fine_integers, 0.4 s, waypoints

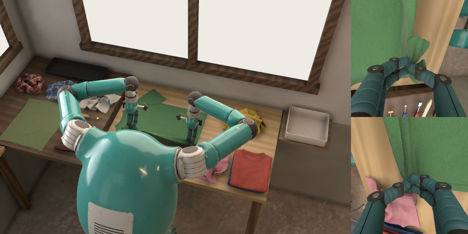R 409 -135 809, -30 1 -96, 96 0 -30, 0, tips 0 -6 142, 12 8 145, -12 7 144. L 381 159 858, -25 -1 -97, -96 -9 25, 0, tips 0 5 142, 12 -8 144, -12 -8 145. Base. Camera -800 -470 2407, 63 21 -75, 30 -95 -2
40865,-13487,80907,-20550,-20572,3014,0,0,-581,14224,1152,762,14457,-1152,749,14441,38129,15904,85808,21772,-19938,-2747,0,0,516,14197,1152,-776,14446,-1151,-774,14476,0,0,0

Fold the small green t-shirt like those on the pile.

42408,-13551,80934,-19987,-20000,4030,0,0,908,13406,1151,-529,13842,-1151,-528,13841,42271,15802,85735,19189,-21510,-4002,0,0,-965,13373,1152,521,13837,-1152,516,13871,4,-17,0
